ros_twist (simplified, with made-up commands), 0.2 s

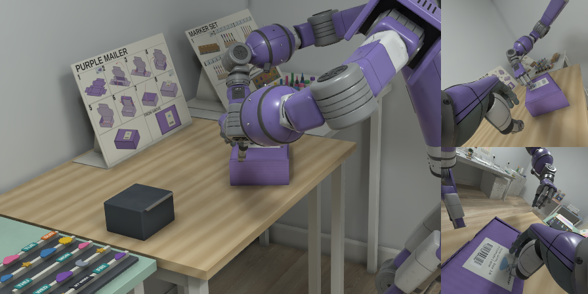R 469 -35 869, -9 0 -100, -28 96 2, 22, tips 15 29 124, 24 65 125, 6 66 125, -10 41 66. L 410 204 931, 19 -40 -90, -48 76 -44, 34, tips 15 -22 125, 24 -71 126, 7 -72 126, -10 -40 66. Base. Camera -145 1705 1548, 35 -87 -36, -93 -35 -5

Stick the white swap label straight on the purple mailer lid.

right_twist: {linear: {x: 0.006, y: 0.002, z: -0.032}, angular: {x: 0.00, y: 0.00, z: 0.00}}
right_gripper: {position: 0.023}
right_thumb: {thumb_x: 0.000, thumb_y: 0.001, thumb_z: 0.005}
right_index: {index_x: 0.000, index_y: 0.000, index_z: 0.000}
right_middle: {middle_x: 0.000, middle_y: 0.000, middle_z: 0.000}
right_ring: {ring_x: 0.000, ring_y: 0.000, ring_z: 0.000}
left_twist: {linear: {x: 0.000, y: 0.000, z: 0.000}, angular: {x: 0.00, y: 0.00, z: 0.00}}
left_gripper: {position: 0.034}
left_thumb: {thumb_x: 0.000, thumb_y: 0.000, thumb_z: 0.000}
left_index: {index_x: 0.000, index_y: 0.000, index_z: 0.000}
left_middle: {middle_x: 0.000, middle_y: 0.000, middle_z: 0.000}
left_ring: {ring_x: 0.000, ring_y: 0.000, ring_z: 0.000}
cmd_vel: {linear: {x: 0.000, y: 0.000}, angular: {z: 0.00}}
